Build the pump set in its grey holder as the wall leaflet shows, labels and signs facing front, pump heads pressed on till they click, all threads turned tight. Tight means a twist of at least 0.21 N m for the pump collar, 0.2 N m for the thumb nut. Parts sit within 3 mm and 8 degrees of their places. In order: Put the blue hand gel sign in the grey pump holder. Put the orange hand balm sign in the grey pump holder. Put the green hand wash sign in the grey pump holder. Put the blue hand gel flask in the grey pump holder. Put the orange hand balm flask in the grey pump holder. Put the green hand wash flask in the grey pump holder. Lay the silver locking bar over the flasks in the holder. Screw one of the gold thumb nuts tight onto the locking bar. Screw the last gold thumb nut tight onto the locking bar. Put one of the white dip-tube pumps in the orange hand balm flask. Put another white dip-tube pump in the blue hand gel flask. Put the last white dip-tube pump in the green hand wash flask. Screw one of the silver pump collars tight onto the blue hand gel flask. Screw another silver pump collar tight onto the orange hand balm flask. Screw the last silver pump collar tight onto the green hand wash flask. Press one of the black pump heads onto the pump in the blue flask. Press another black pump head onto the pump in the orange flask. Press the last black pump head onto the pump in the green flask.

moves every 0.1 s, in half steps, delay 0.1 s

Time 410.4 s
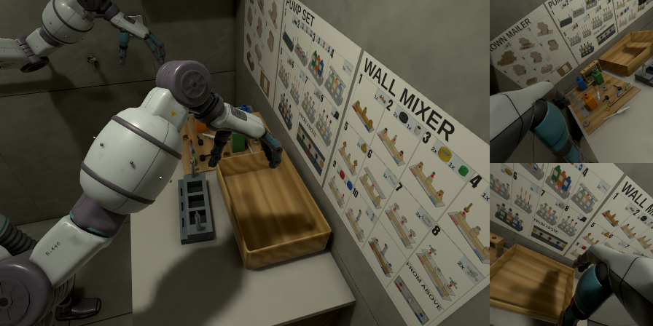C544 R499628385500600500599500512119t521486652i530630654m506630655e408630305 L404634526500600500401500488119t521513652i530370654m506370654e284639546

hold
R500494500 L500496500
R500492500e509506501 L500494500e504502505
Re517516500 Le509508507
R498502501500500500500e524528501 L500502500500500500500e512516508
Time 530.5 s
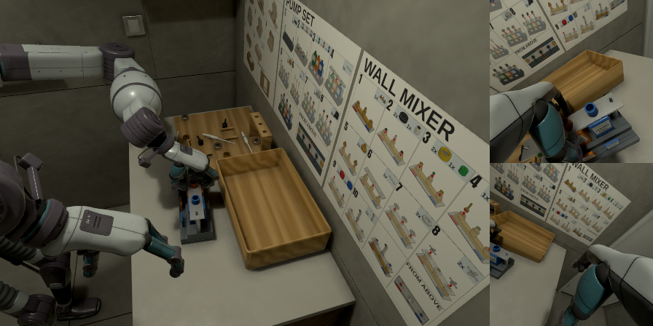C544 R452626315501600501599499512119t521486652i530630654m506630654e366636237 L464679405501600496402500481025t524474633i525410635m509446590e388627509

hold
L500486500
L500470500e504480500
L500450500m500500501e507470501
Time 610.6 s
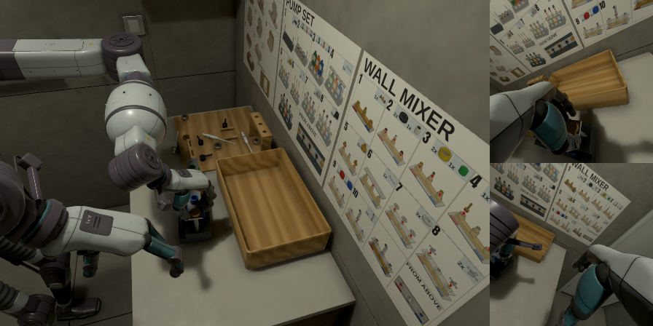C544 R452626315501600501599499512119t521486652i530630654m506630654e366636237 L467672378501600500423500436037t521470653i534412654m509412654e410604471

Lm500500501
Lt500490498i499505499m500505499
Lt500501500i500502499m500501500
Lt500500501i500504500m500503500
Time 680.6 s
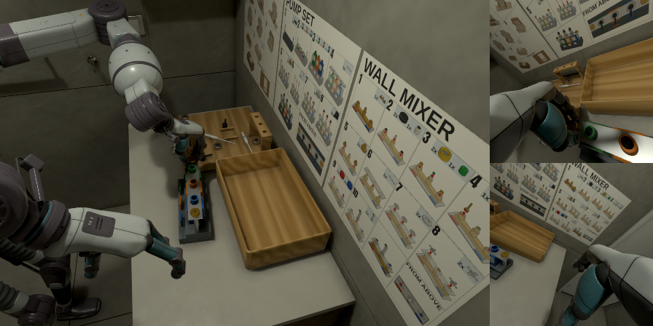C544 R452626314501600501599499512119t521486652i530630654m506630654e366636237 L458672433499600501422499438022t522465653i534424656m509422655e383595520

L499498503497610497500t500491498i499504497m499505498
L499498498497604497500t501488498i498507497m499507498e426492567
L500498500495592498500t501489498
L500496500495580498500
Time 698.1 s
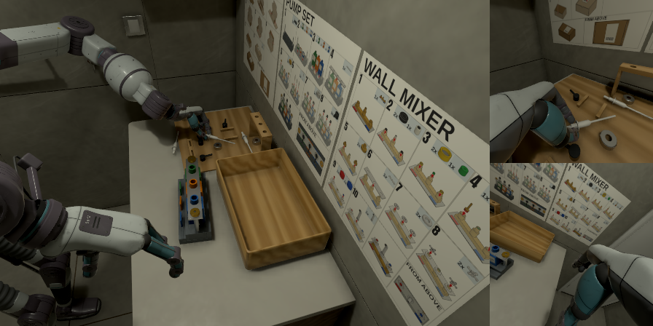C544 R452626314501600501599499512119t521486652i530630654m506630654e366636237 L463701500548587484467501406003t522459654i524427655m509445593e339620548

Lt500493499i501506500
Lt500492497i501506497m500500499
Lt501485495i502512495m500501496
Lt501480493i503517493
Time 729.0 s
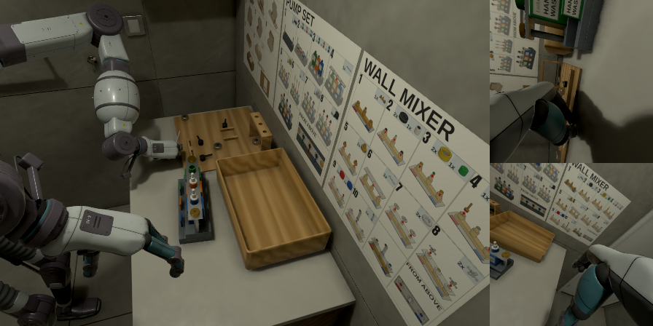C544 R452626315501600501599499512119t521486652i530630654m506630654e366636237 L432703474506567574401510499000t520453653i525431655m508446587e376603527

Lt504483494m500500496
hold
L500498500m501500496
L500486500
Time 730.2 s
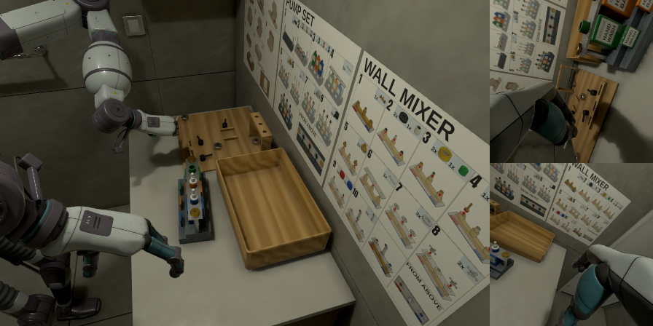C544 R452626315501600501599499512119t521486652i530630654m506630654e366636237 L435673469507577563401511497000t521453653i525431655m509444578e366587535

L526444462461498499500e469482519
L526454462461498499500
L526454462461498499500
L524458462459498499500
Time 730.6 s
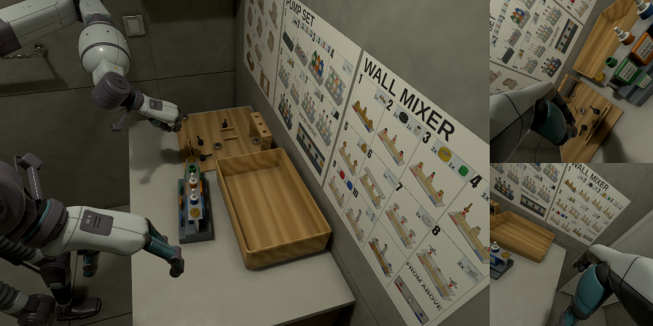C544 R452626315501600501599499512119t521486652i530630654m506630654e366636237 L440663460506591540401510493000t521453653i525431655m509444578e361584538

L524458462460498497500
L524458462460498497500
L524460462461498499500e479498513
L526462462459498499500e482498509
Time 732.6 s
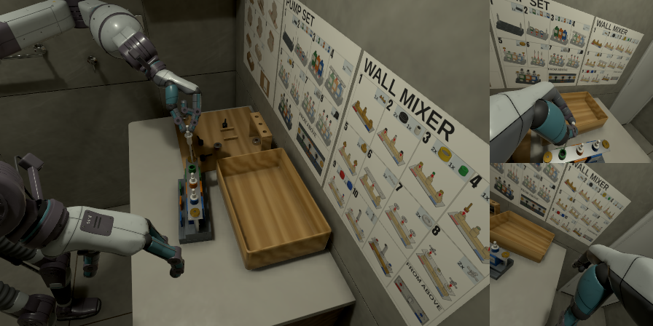C544 R452626315501600501599499512119t521486652i530630654m506630654e366636237 L460634424511575435402498482000t521453653i525431655m509444578e353593544

hold
hold
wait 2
L498502501500502500500
L498506501
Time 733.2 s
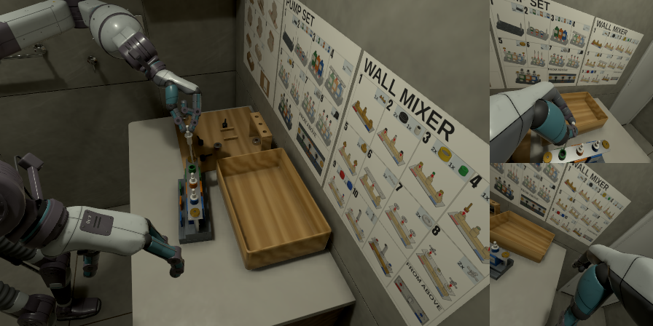C544 R452626315501600501599499512119t521486652i530630654m506630654e366636237 L460634423510575434402499483000t521453653i525431655m509444578e353593544

L500510500499502503500
L500510500499502503500
L500510500499502503500
L499510503501502502500
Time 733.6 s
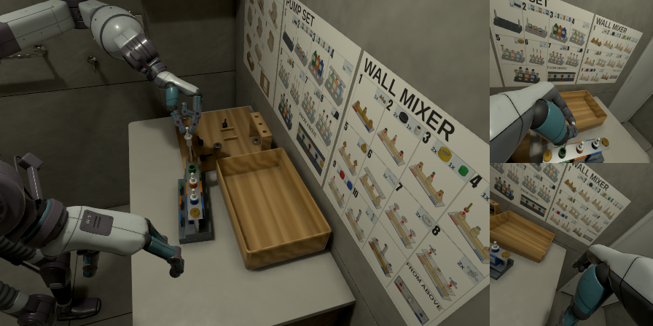C544 R452626315501600501599499512119t521486652i530630654m506630654e366636237 L460636423508575434401497484000t521453653i525431655m509444578e353594544

L499510503
L498510501
L500510500
L500510500
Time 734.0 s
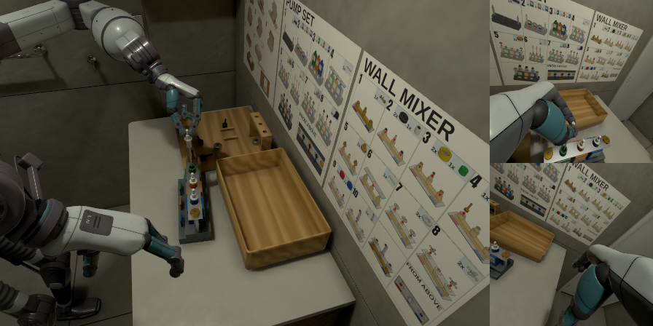C544 R452626315501600501599499512119t521486652i530630654m506630654e366636237 L460638424508575434401497485000t521453653i525431655m509444578e353595544

L500508500
L500510500
hold
L500504500
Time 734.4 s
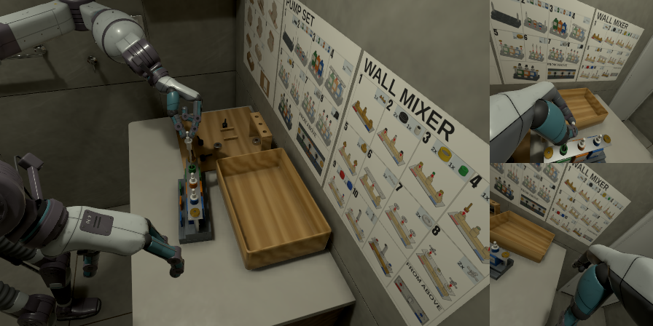C544 R452626315501600501599499512119t521486652i530630654m506630654e366636237 L460640424508575434401497485000t521453653i525431655m509444578e353595544

hold
hold
L500516500
L500532500
L500554500e504518499
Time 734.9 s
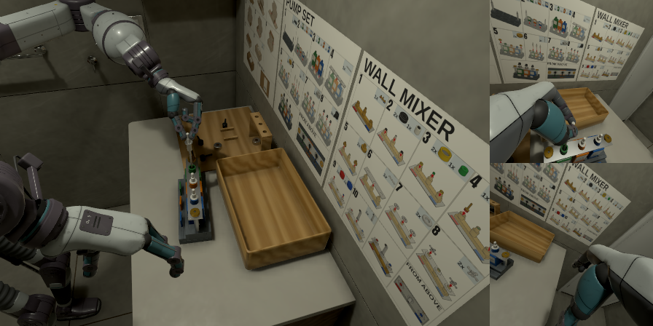C544 R452626315501600501599499512119t521486652i530630654m506630654e366636237 L460642424508575434401497485000t521453653i525431655m509444578e353596544

L503564501e504522499
L501566502e503524497
L500554500
L500542500
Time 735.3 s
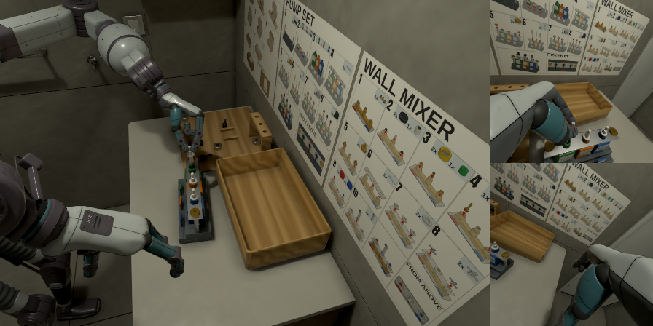C544 R452626315501600501599499512119t521486652i530630654m506630654e366636237 L460655424507575434401497485000t521453653i525431655m509444578e353601543

L498540501
L500534500
L500530500
L500530500
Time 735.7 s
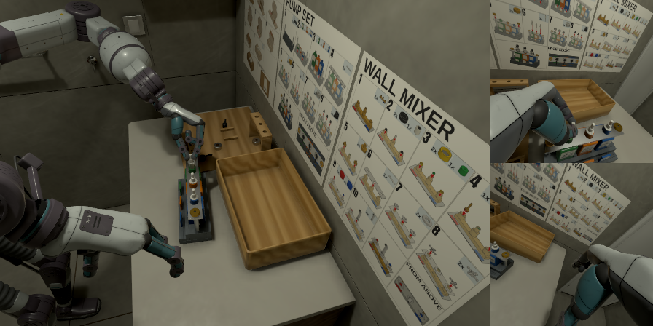C544 R452626315501600501599499512119t521486652i530630654m506630654e366636237 L460663424507575434401496485000t521453653i525431655m509444578e354605543

L500526500
L500516500
hold
hold
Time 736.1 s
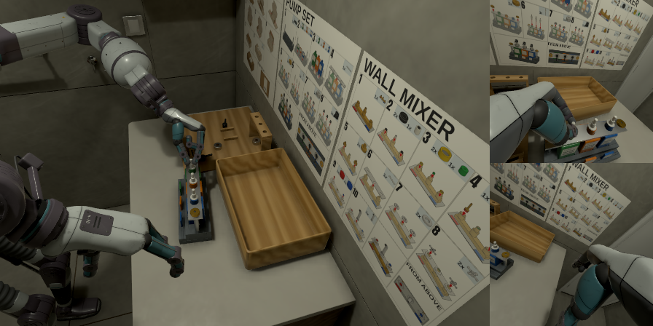C544 R452626315501600501599499512119t521486652i530630654m506630654e366636237 L460666424507575434401497485000t521453653i525431655m509444578e354607543

Lt503487496i502512496
Lt501496499i501504499
Lt500501500i500499500
hold
Lt500501500
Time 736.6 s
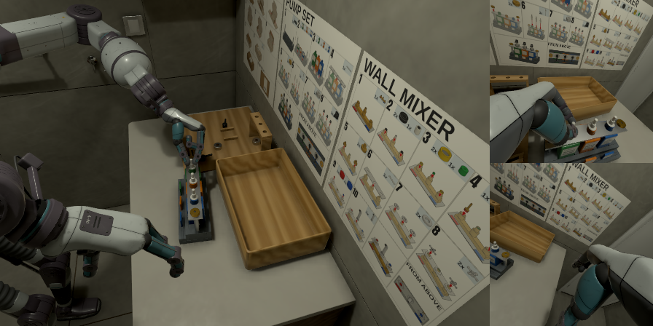C544 R452626315501600501599499512119t521486652i530630654m506630654e366636237 L460666424508575434401497485000t521454653i525430655m509444578e354607543

Li500499500
Lt500503500i499497500
Lt501507500i499493500m500502503
Lt501509500i499492500m500501504
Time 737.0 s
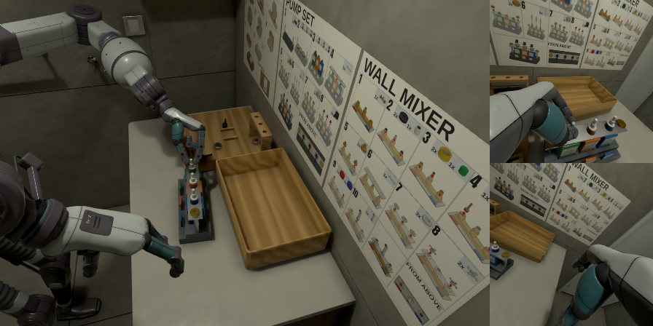C544 R452626315501600501599499512119t521486652i530630654m506630654e366636237 L460666424508575434401497485000t521456653i524427655m509444578e354607543

Lt500506500i499494500m500501510
Lm500499506
Lm500500504
Lm500500503
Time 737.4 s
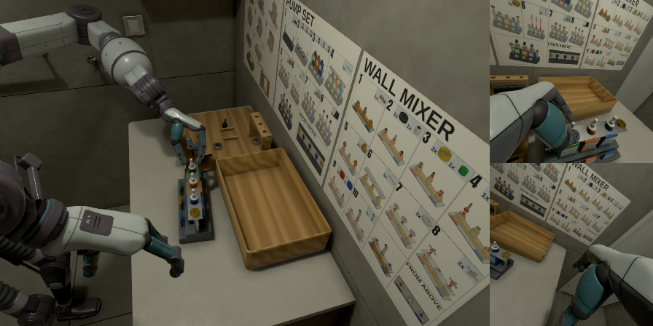C544 R452626315501600501599499512119t521486652i530630654m506630654e366636237 L460666424508575434401497485011t521464653i523420655m509445588e354607543

Lm500500503
hold
Lm499500503
hold
L500498500
L500486500m500500502
L500468500m500500501e501478502
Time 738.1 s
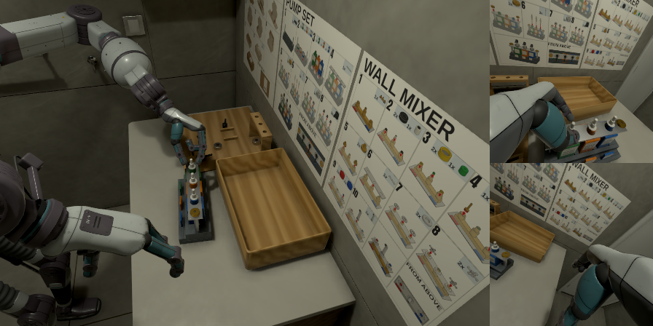C544 R452626315501600501599499512119t521486652i530630654m506630654e366636237 L460666424507575434401497485011t521464653i523420655m508445592e354607543

L501444504e499466503
L503434512504500500500t500502500i500498500e494458507
L509456539516502502500
L517494569527502502500
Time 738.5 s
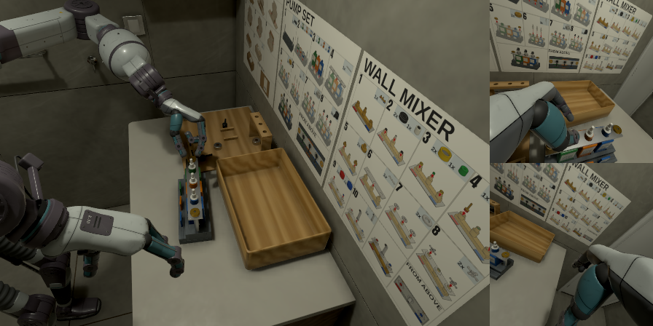C544 R452626315501600501599499512119t521486652i530630654m506630654e366636237 L460656425508575435401497485011t521464653i523420655m508445593e353602544

L524526585529502503500t500504500i499496500
L527546588532500504500t500502500i499498500e496486501
L525556585532500504500t500504500i499495500e502490499
L525554583531502503500t500501500i500499500e502494499
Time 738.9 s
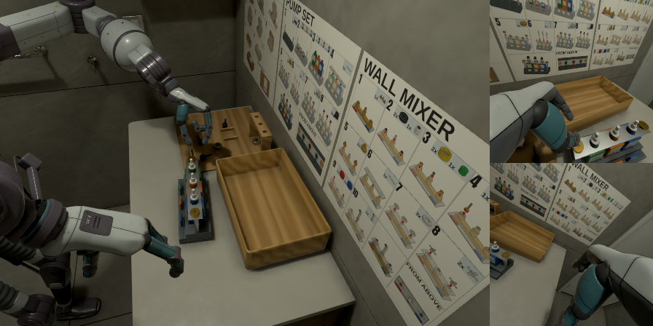C544 R452626315501600501599499512119t521486652i530630654m506630654e366636237 L464660441505587451401498485016t521468653i523417655m508445593e351597545

L521560584531502503500t500504500i499496500e504500499
L524554585533500502500t500506500i499495500
L523556584534500504500
L523556584532500504500
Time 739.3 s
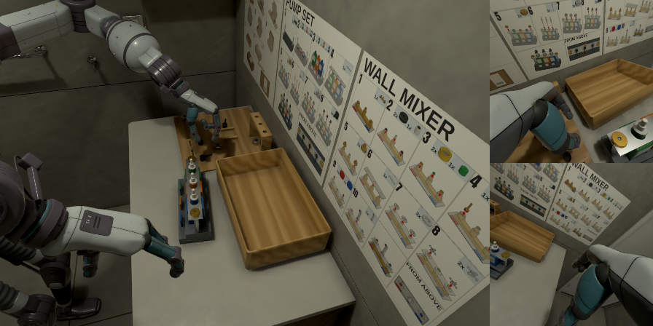C544 R452626315501600501599499512119t521486652i530630654m506630654e366636237 L469672460503596471401499485022t521471653i522413655m508445593e352597544

L525556583531500503500e514502492
L524558581530500501500e514502492
L518558566526500500500
L512556547520500501500
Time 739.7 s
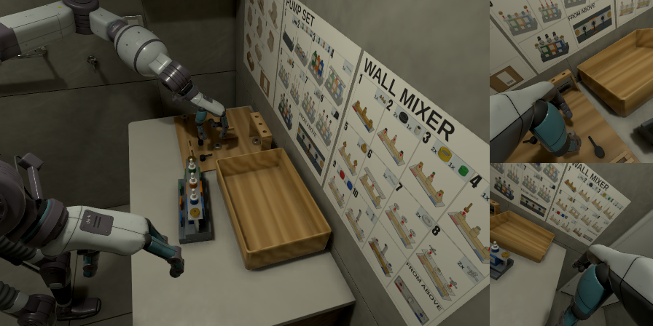C544 R452626315501600501599499512119t521486652i530630654m506630654e366636237 L474686480501600495401500486026t521474653i522410655m508445593e355598543

L508546525
L502536510504500500500
L500520500
L499508498
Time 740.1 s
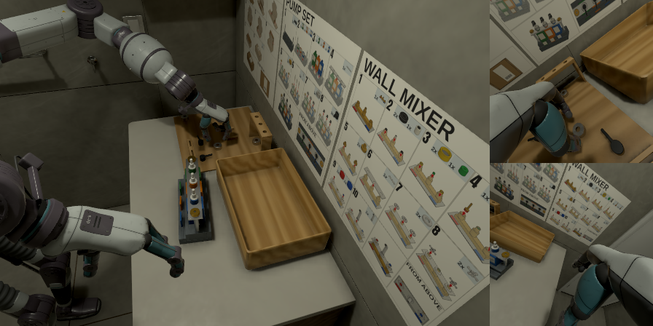C544 R452626315501600501599499512119t521486652i530630654m506630654e366636237 L475694485500600501401500486027t521474653i522410655m508445593e357601542

L500500500
hold
hold
L500510500502500499500
L503518501
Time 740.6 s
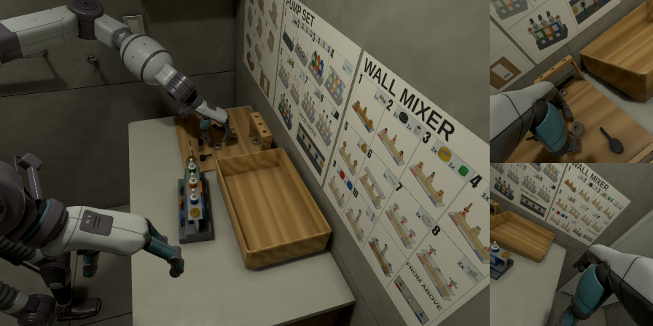C544 R452626315501600501599499512119t521486652i530630654m506630654e366636237 L475695485500600501401501486027t521474653i522410655m508445593e357602541

L503524501
L503520501e505504496
L500520500e505504496
L499518498501500497500e503504497
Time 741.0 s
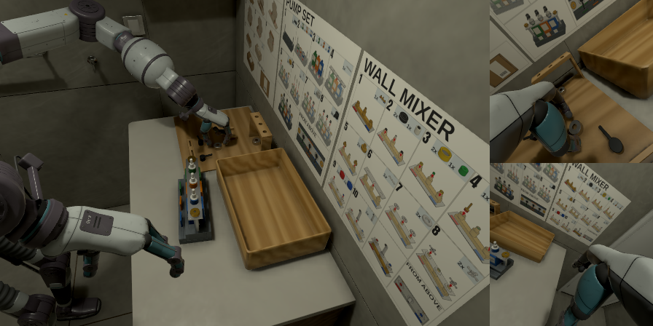C544 R452626315501600501599499512119t521486652i530630654m506630654e366636237 L476699485501600502401501486027t521475653i522410655m508445593e358603541

hold
hold
hold
hold
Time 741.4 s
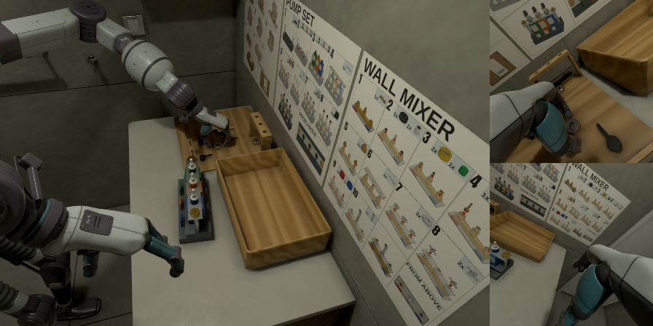C544 R452626315501600501599499512119t521486652i530630654m506630654e366636237 L476701485502600502401502486027t521475653i522410655m508445593e358603540

Lt501496500i501505500
Lt501494500i501506500
Li501506500
Lt500496500i500506500
Lt499497500i500506500
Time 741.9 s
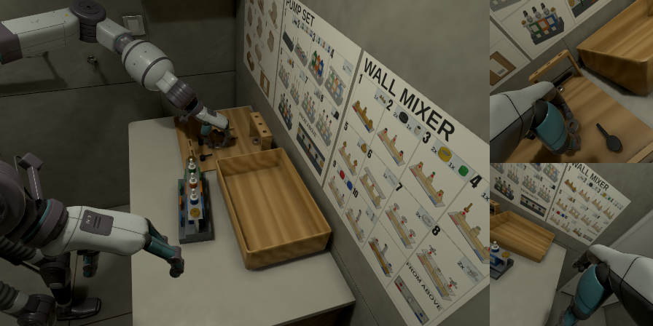C544 R452626315501600501599499512119t521486652i530630654m506630654e366636237 L476701485502600502401502486018t522469653i523416655m508445593e358603540

Lt499497500i500506500
Lt500499500i500503499
Lt501494499i501507498m500500497
Lt502489498i502511497m500501496
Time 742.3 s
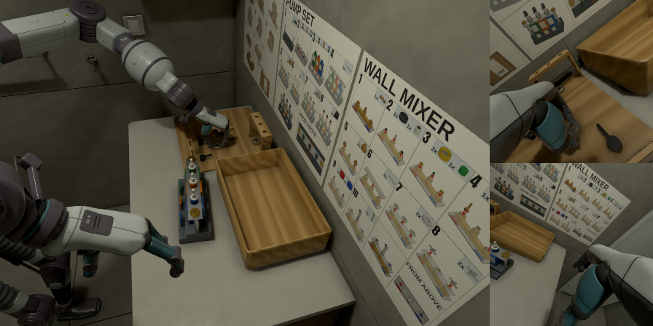C544 R452626315501600501599499512119t521486652i530630654m506630654e366636237 L476701485502600502401502486016t521469653i523419655m508445593e358603540

Lt502488497
Lt501487497i502512497m500500496
Lm500500496
Lm500500496
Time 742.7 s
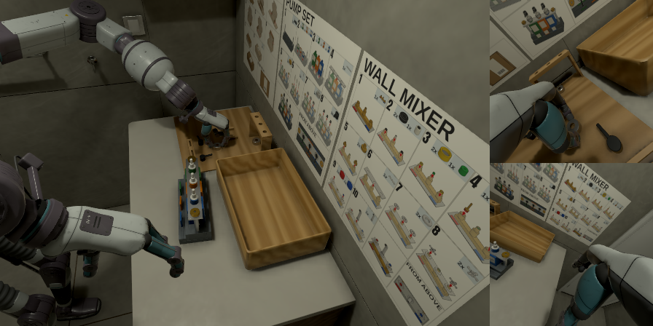C544 R452626315501600501599499512119t521486652i530630654m506630654e366636237 L476701485502600502401502486014t522467653i523420655m508446588e358603540

Lm500500496
hold
L500492500m500500496
L500478500
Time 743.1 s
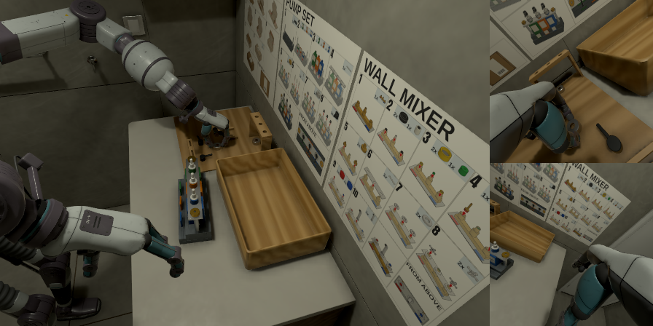C544 R452626315501600501599499512119t521486652i530630654m506630654e366636237 L476701485502600502401502486014t522467653i523420655m508446583e358603541

L500456500m500500497
L501434497m500499498
L498420484e493464505
L496410463e502460499
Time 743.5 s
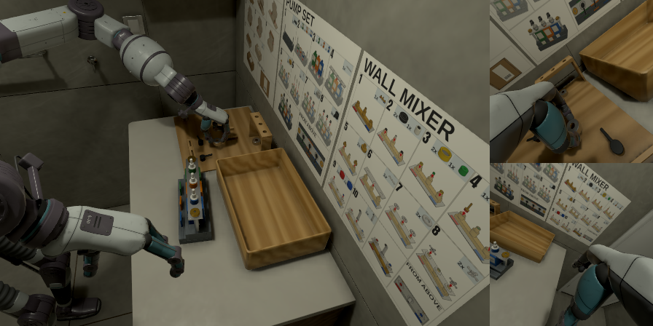C544 R452626315501600501599499512119t521486652i530630654m506630654e366636237 L476693485502600502401502486014t522467653i523420655m508445580e357601542

L492418438e514464492
L490434416499500503500e529474482
L491450402e539478474
L491454398e545478467
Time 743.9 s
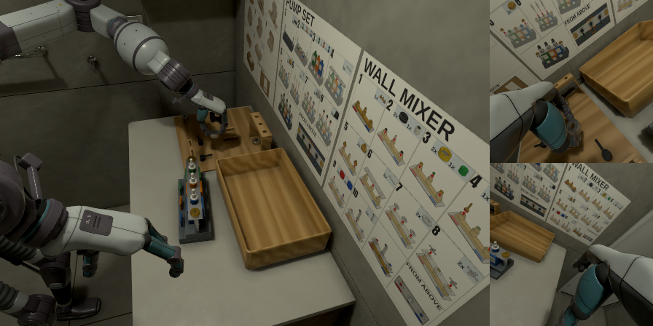C544 R452626315501600501599499512119t521486652i530630654m506630654e366636237 L474675471502600502401502485015t522467653i523420655m508445579e361593539

L489458399501500502500e548478463
L487460398e551480460
L489454399e552478458
L489456397e552476453
